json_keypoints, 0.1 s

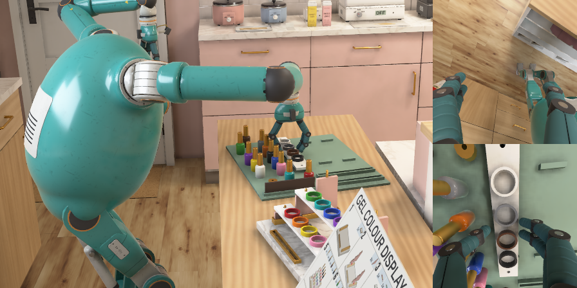R 507 -203 38, 2 -1 -100, 97 -25 2, 48, tips 0 -33 146, 12 32 147, -12 32 146. L 265 349 218, 0 0 -100, 0 -100 0, 126, tips 0 75 145, 12 -74 147, -12 -74 147. Base. Camera -465 -1842 750, 38 86 -34, 91 -42 -4
{"right": {"points": [504.9, -202.1, 157.8, 473.9, -194.2, 37.2, 539.7, -211.3, 38.3], "thumb": [0.0, -33.3, 145.6], "index": [11.5, 31.9, 146.5], "middle": [-11.5, 31.6, 146.5]}, "left": {"points": [264.7, 349.7, 338.1, 264.6, 276.4, 218.2, 264.6, 422.5, 218.0], "thumb": [0.0, 75.1, 145.4], "index": [11.5, -74.1, 146.5], "middle": [-11.5, -74.1, 146.5]}, "base": [0.0, 0.0, 0.000]}

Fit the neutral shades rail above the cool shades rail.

{"right": {"points": [504.9, -202.2, 157.7, 478.4, -195.4, 37.3, 535.0, -210.2, 38.2], "thumb": [0.0, -28.8, 145.6], "index": [11.5, 27.4, 146.5], "middle": [-11.5, 27.2, 146.5]}}
